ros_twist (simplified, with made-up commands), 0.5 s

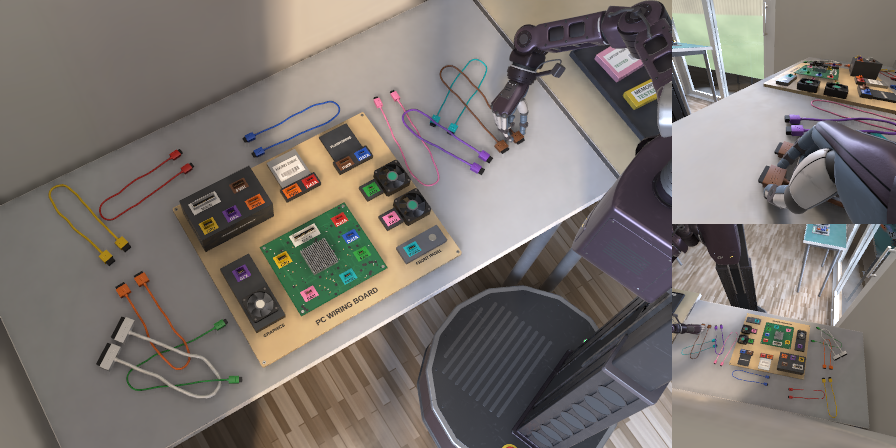R 352 -246 12, -56 18 -81, 29 96 1, 10, tips 14 23 105, 13 55 105, 5 37 61, -8 34 55, -18 33 49. Base. Camera 138 743 1583, 22 -33 -92, -78 -62 3

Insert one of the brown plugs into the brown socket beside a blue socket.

twist: {linear: {x: 0.000, y: 0.000, z: 0.020}, angular: {x: 0.00, y: 0.00, z: 0.00}}
gripper: {position: 0.000}
thumb: {thumb_x: -0.001, thumb_y: -0.014, thumb_z: 0.006}
index: {index_x: -0.001, index_y: 0.015, index_z: 0.006}
middle: {middle_x: 0.000, middle_y: 0.000, middle_z: -0.008}
ring: {ring_x: 0.000, ring_y: 0.000, ring_z: -0.005}
little: {little_x: 0.001, little_y: 0.000, little_z: -0.007}
cmd_vel: {linear: {x: 0.000, y: 0.000}, angular: {z: 0.000}}
